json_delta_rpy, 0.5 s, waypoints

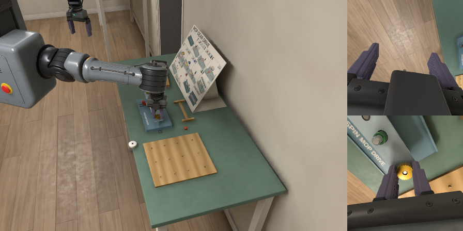R 311 -497 82, 0 1 -100, 20 -98 -1, 28. L 529 20 372, 0 0 -100, 0 -100 0, 94. Base. Camera -751 -927 1067, 72 23 -65, 31 -95 0

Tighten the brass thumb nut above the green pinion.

{"right": {"position": {"x": 1.5, "y": -0.8, "z": 0.3}, "rotation": {"roll": 0.0, "pitch": 0.1, "yaw": -60.1}, "grip": 0.00}, "left": {"position": {"x": 0.4, "y": -0.2, "z": -1.0}}, "base": {"forward": 0.2, "left": 0.2, "turn_left": 0.0}}
